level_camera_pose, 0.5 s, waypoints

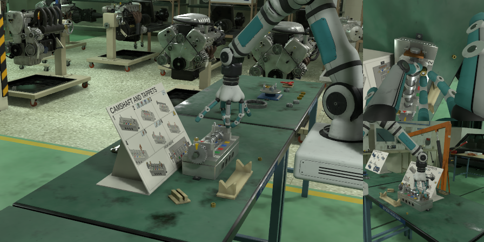R 191 541 1807, 0 100 0, 43 0 -90, 19, tips 0 -18 147, 113 -36 129, 11 14 147, -10 14 147, -112 -36 129. Base. Camera 674, 1 29 96, 100 -3 0
R548635702500600500543500410019t500500500i500500500m500500500r500500500l500500500 B500500500

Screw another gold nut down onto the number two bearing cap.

R548635702500600499542500409009t500505500m496495500r504495500l500499500
